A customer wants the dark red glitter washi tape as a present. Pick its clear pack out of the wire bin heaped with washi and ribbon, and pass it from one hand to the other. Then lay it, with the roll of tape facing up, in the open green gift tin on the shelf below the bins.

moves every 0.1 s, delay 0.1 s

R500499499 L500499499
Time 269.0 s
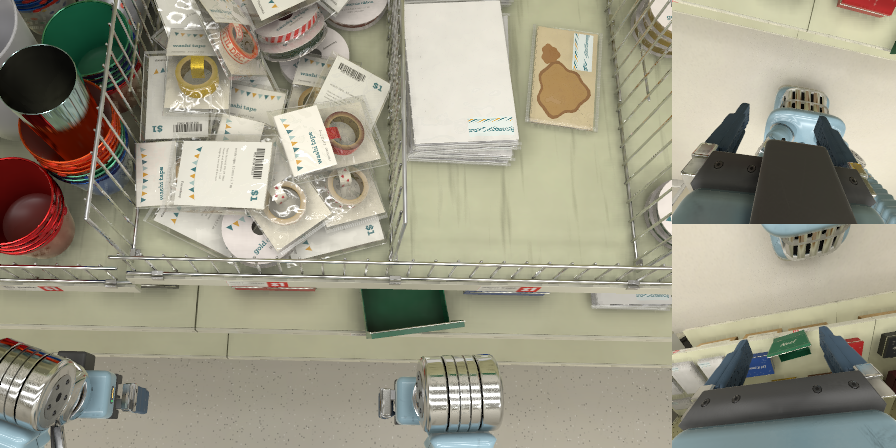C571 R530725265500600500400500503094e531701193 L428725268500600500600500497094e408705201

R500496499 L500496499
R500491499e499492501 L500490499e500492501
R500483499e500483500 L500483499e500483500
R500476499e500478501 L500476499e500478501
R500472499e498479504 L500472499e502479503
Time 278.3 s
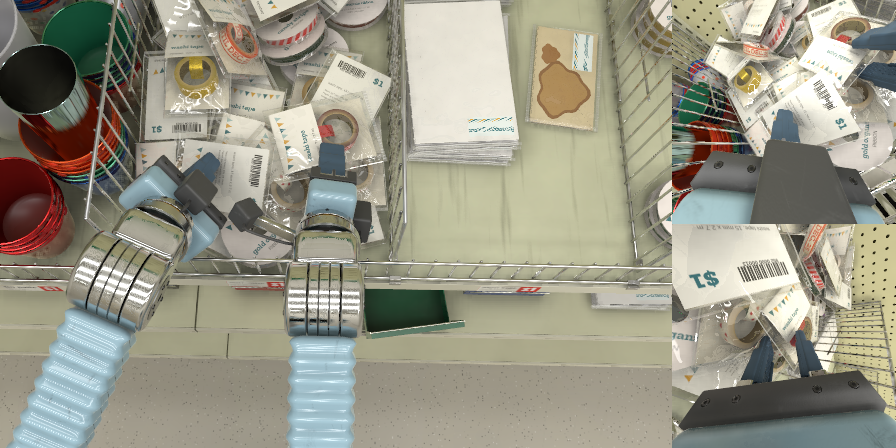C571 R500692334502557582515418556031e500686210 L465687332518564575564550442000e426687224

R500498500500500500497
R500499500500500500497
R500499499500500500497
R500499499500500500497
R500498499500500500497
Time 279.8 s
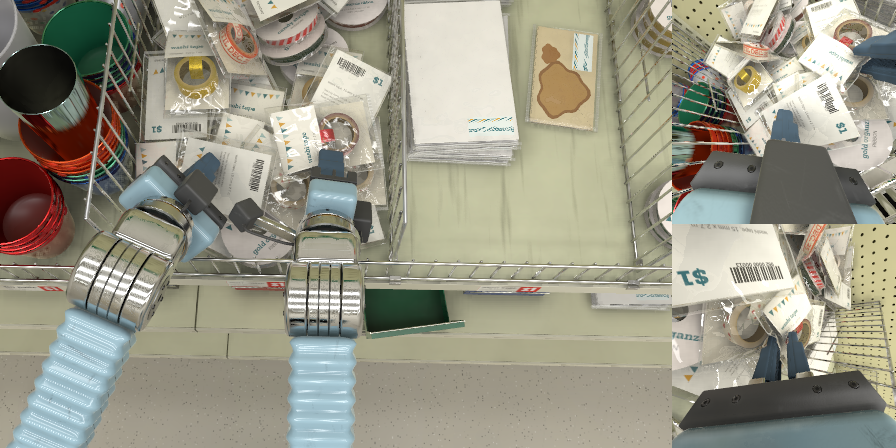C571 R500692334502557582515418556015e500686211 L465687332518564575564550442000e426687224

hold
R501498499500500500497
hold
R500499499500500500497
R500499499
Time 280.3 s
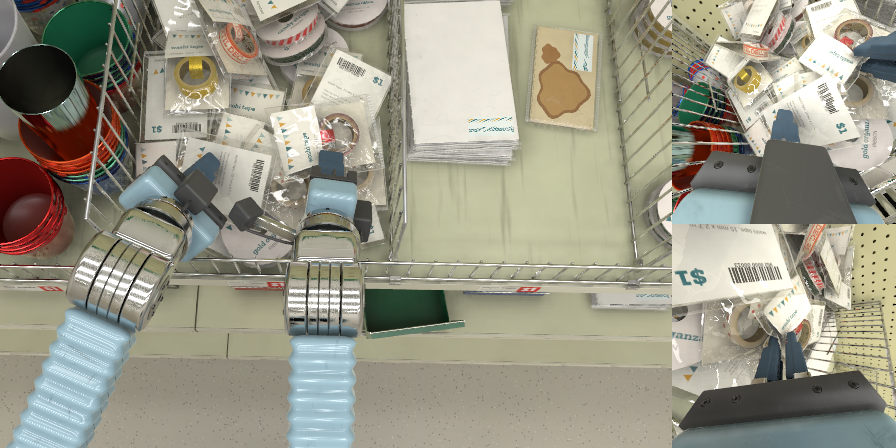C571 R500692334502557582515418556009e500686211 L465687332518564575564550442000e426687224

R500499499500500500497
hold
hold
hold
R500498499500500500497
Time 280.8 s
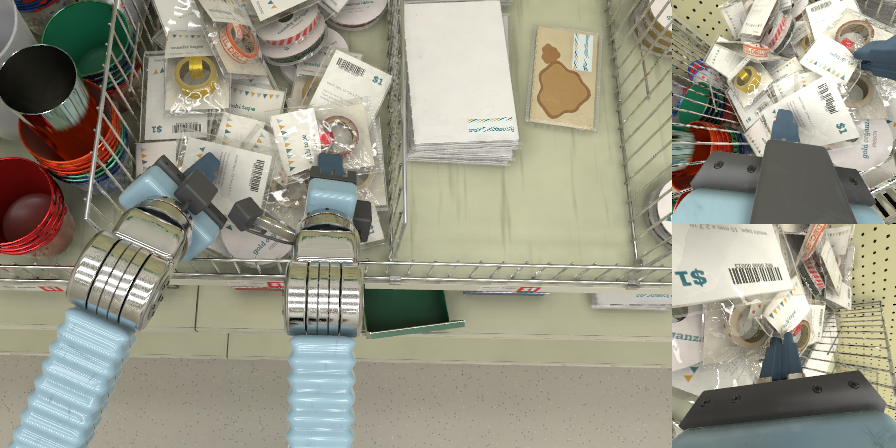C571 R500692334502557582515418556003e500686211 L465687332518564575564550442000e426687224

hold
hold
hold
hold
R501499499500500500506
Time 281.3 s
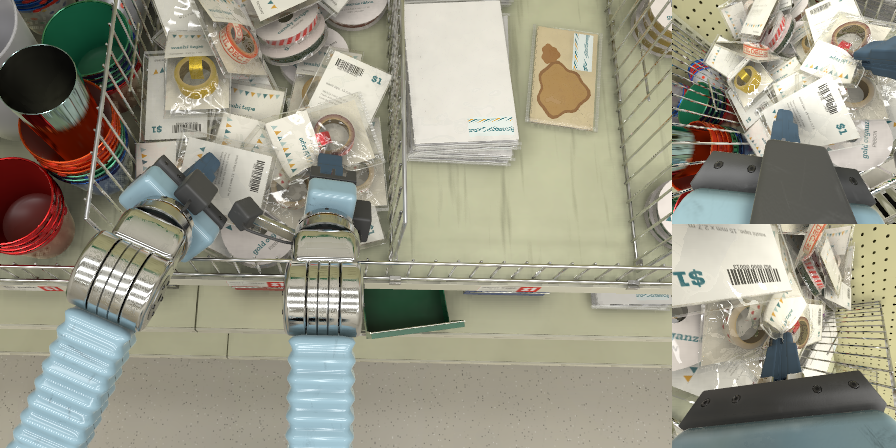C571 R500692334502557582515418556002e500686211 L465687332518564575564550442000e426687224

hold
hold
hold
hold
R500498499
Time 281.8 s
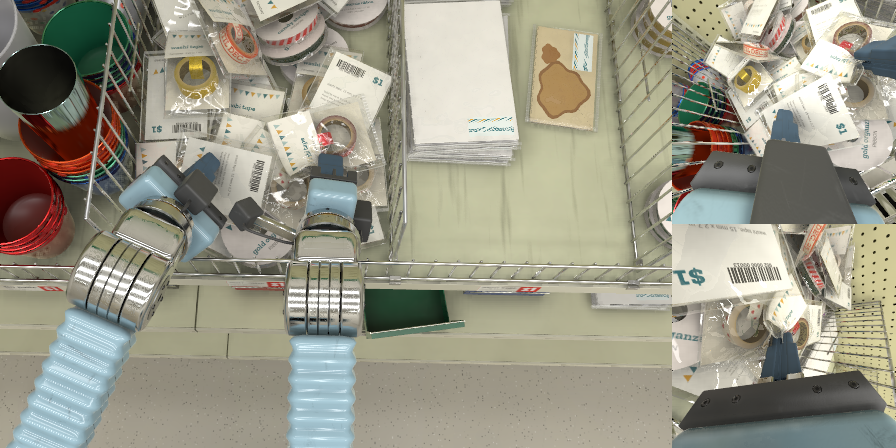C571 R500692334502557582515418556002e500686211 L465687332518564575564550442000e426687224

R500493498502500500500 L500498499
R500486498504500500500 L500496499
R499477496509500500500 L500493498
R498470494514500500500 L499490497
R497466492517500500500 L498484493
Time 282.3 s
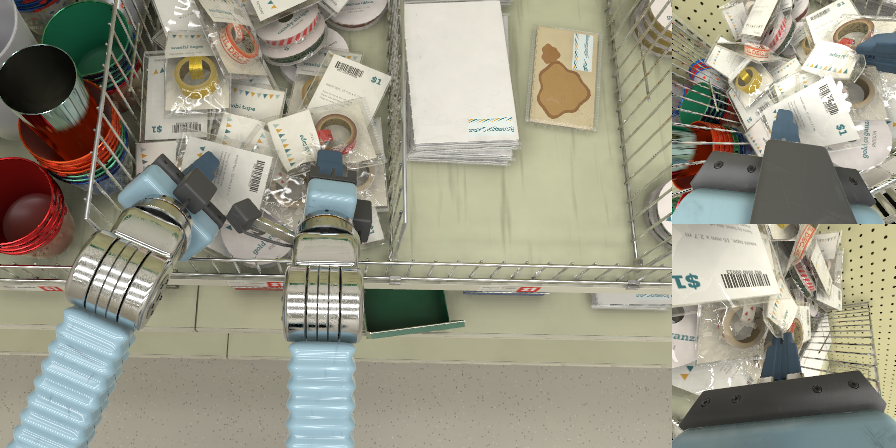C571 R500686334502549587515414548002e500684206 L465686332518564574564550442000e427688225

R498467491517500499500 L498481490
R498473492514500499500 L498480488
R498481493509500500500 L497483488
R499490496 L498490492
hold
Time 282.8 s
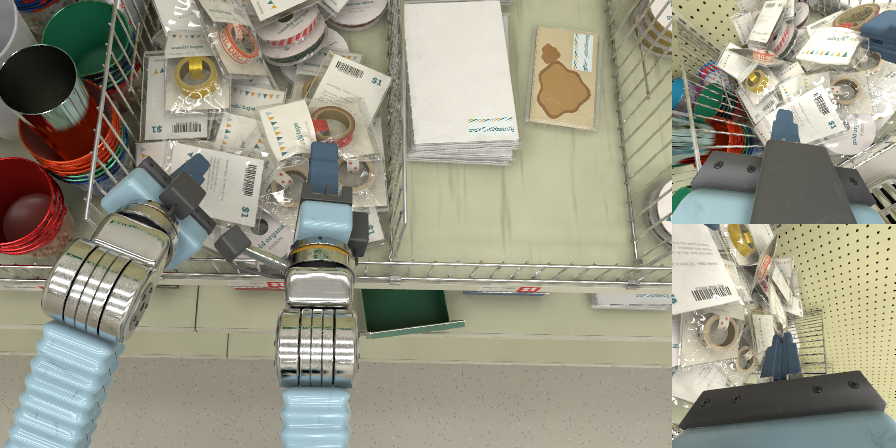C571 R499673330502527596515405527002e499681197 L463677327518564575564550442000e428687224

R501499499
hold
hold
hold
hold
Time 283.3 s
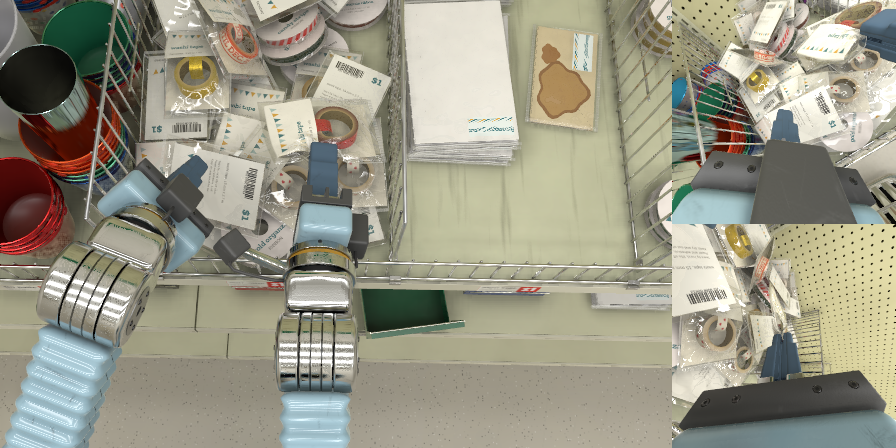C571 R499673330502527596515405527002e499681197 L463677327518564575564550442000e428687224

hold
hold
hold
hold
hold
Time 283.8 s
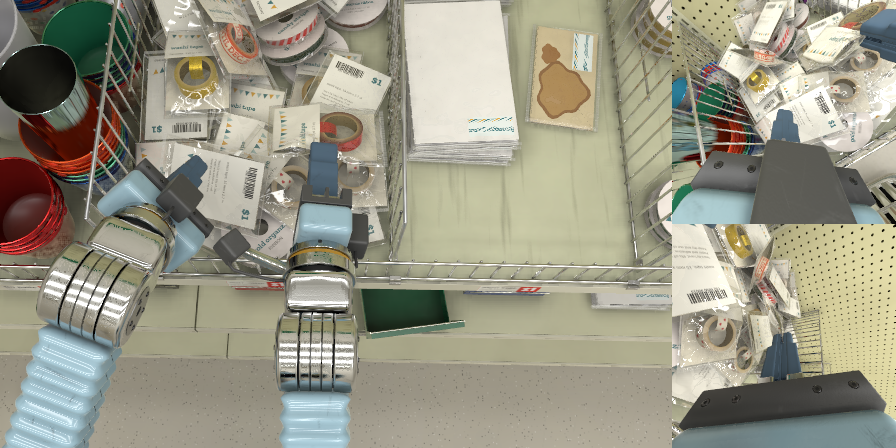C571 R499673330502527596515405527002e499681197 L463677327518564575564550442000e428687224

hold
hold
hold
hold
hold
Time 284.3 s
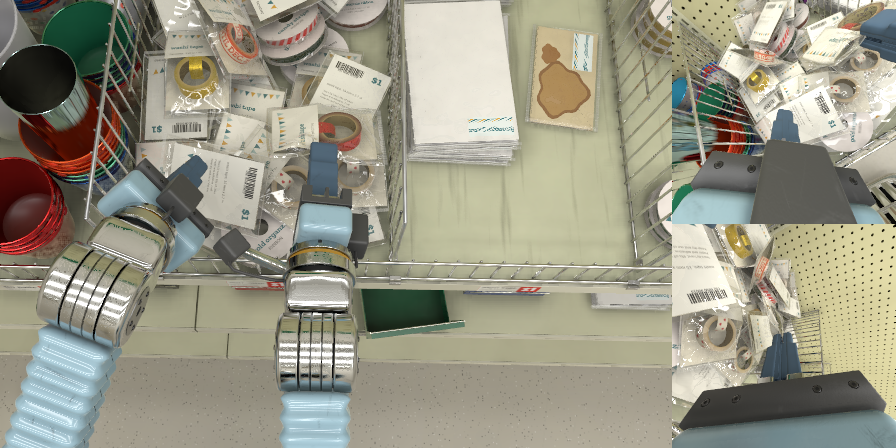C571 R499673330502527596515405527002e499681197 L463677327518564575564550442000e428687224

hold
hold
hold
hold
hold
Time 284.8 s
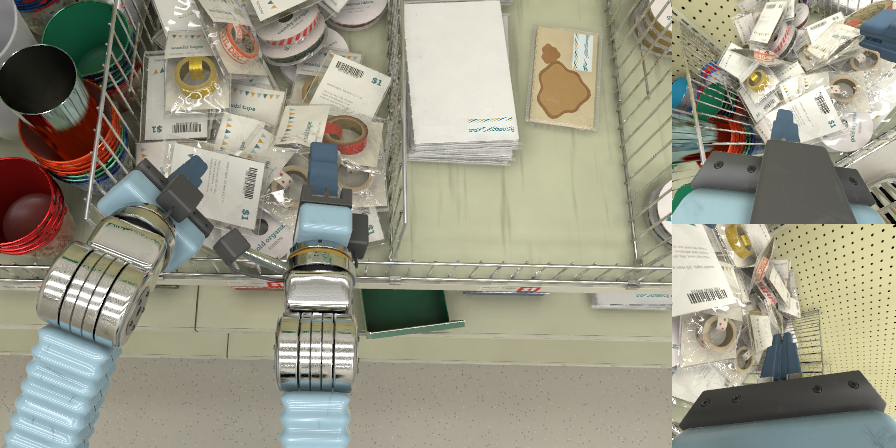C571 R499673330502527596515405527002e499681197 L463677327518564575564550442000e428687224

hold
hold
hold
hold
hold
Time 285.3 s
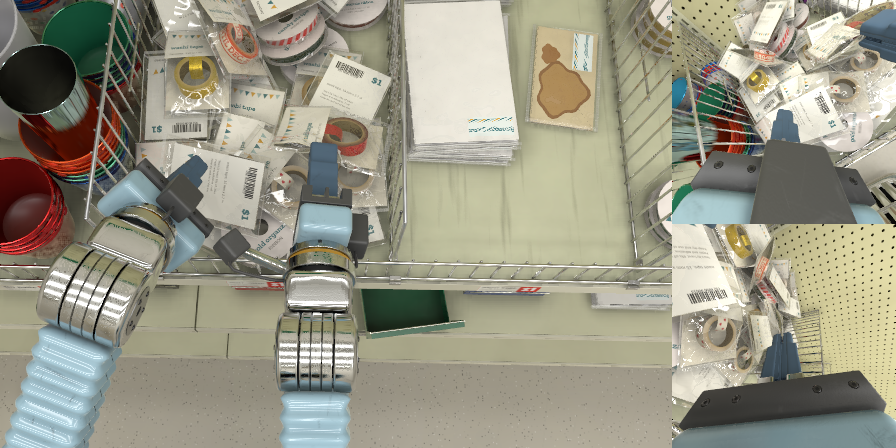C571 R499673330502527596515405527002e499681197 L463677327518564575564550442000e428687224

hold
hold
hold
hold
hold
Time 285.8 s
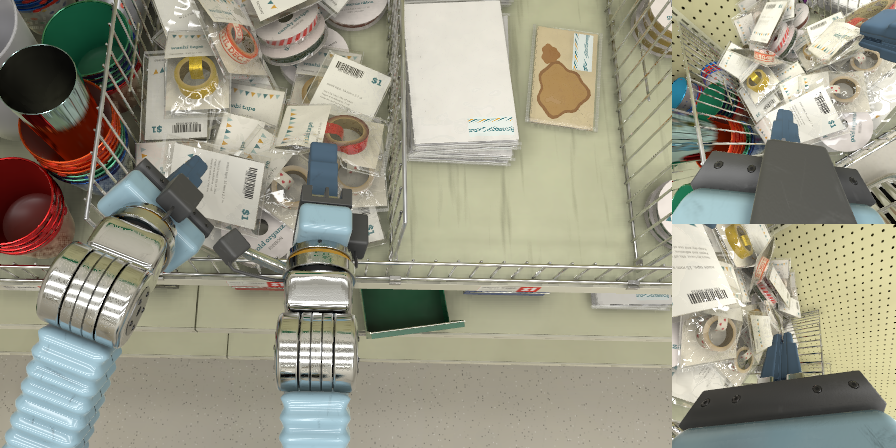C571 R499673330502527596515405527002e499681197 L463677327518564575564550442000e428687224

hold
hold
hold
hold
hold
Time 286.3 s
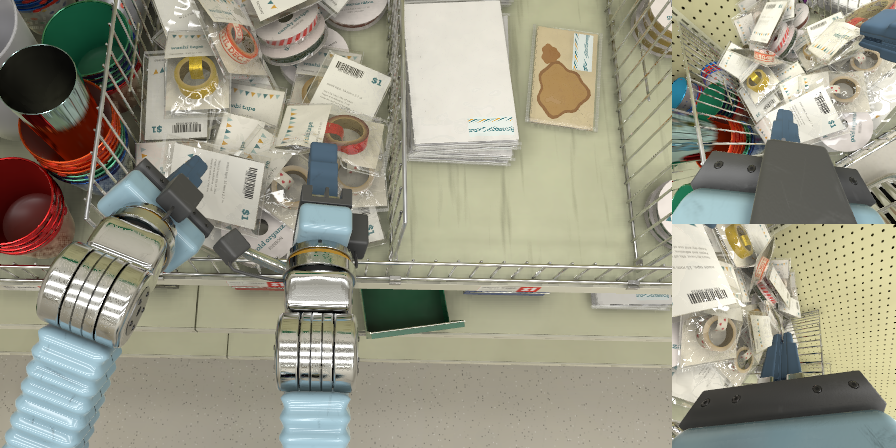C571 R499673330502527596515405527002e499681197 L463677327518564575564550442000e428687224

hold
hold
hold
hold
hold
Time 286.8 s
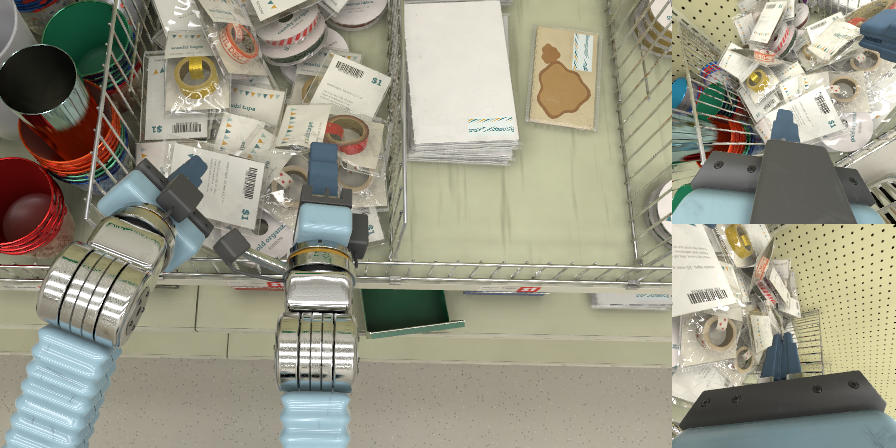C571 R499673330502527596515405527002e499681197 L463677327518564575564550442000e428687224

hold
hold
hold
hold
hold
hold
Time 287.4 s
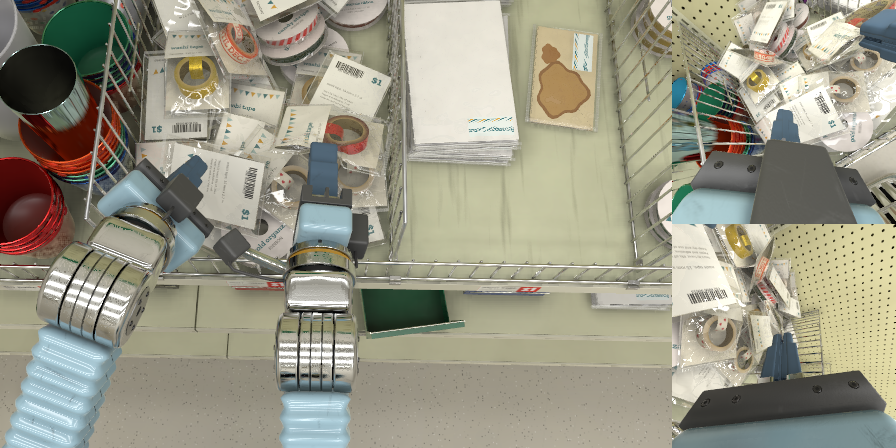C571 R499673330502527596515405527002e499681197 L463677327518564575564550442000e428687224

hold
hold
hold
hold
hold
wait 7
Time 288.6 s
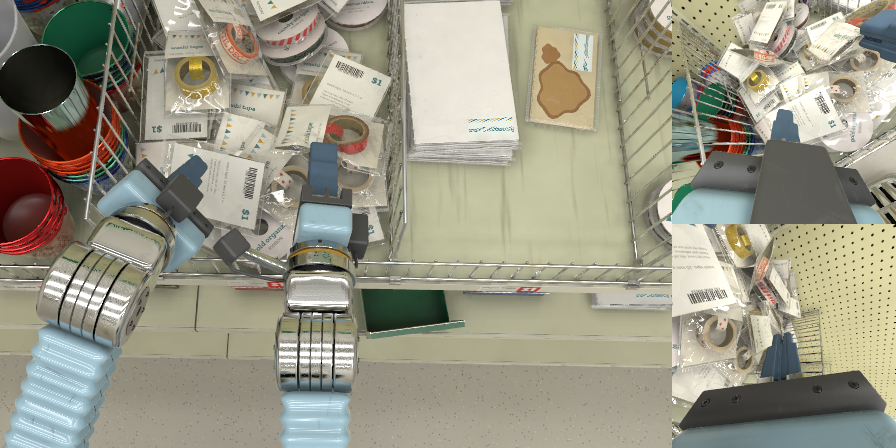C571 R499673330502527596515405527002e499681197 L463677327518564575564550442000e428687224

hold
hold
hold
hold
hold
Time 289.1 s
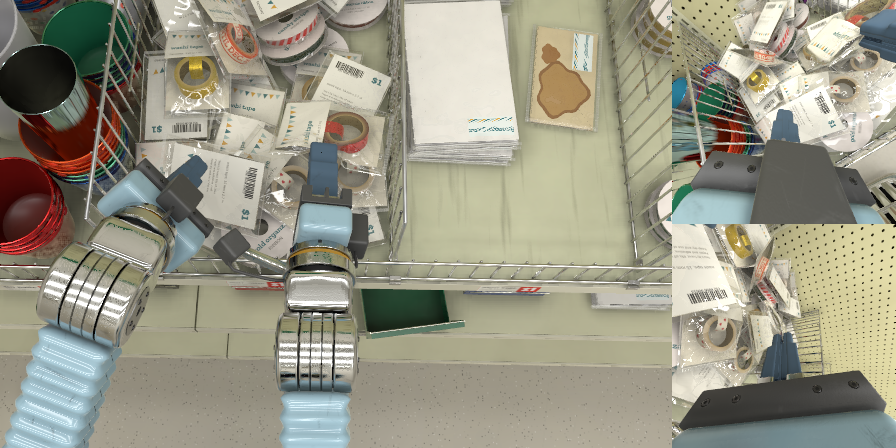C571 R499673330502527596515405527002e499681197 L463677327518564575564550442000e428687224

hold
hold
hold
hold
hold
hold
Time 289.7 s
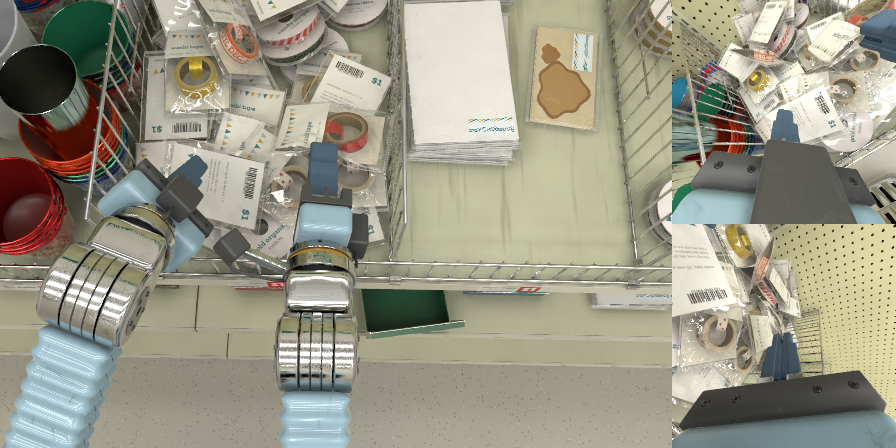C571 R499673330502527596515405527002e499681197 L463677327518564575564550442000e428687224

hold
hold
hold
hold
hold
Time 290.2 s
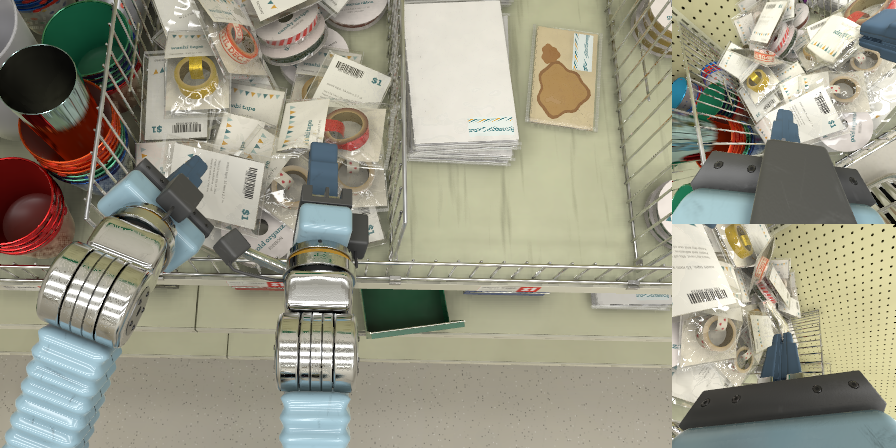C571 R499673330502527596515405527002e499681197 L463677327518564575564550442000e428687224

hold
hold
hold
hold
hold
